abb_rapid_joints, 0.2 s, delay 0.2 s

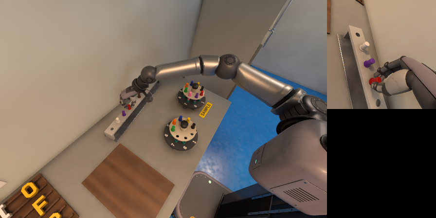R joints 97 13 65 56 -70 -38 -2, 655 27 72, 0 0 -100, 77 64 0, 9, tips 13 29 105, 20 50 106, 5 51 106, -8 34 55. Torso joints 771. Base. Camera 304 323 630, 30 -54 -79, -82 -57 8
MoveAbsJ [97.0,13.5,65.2,55.8,-69.6,-38.1,-1.9], vmax, fine, tool0;
g_MoveTo 8.9;
Set_thumb [12.5,28.8,104.9];
Set_index [20.2,50.0,105.7];
Set_middle [4.9,50.6,105.6];
Set_ring [-8.2,33.9,55.0];
Set_torso [770.8];
Set_base [0.0,0.0,0.0];

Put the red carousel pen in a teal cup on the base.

MoveAbsJ [98.1,13.8,65.4,56.3,-69.2,-39.0,-1.7], vmax, fine, tool0;
g_MoveTo 0.0;
Set_thumb [13.4,37.7,102.4];
Set_index [19.6,44.8,104.2];
Set_middle [5.0,46.8,104.2];
Set_ring [-8.2,33.9,54.8];
Set_base [-0.1,0.1,0.0];
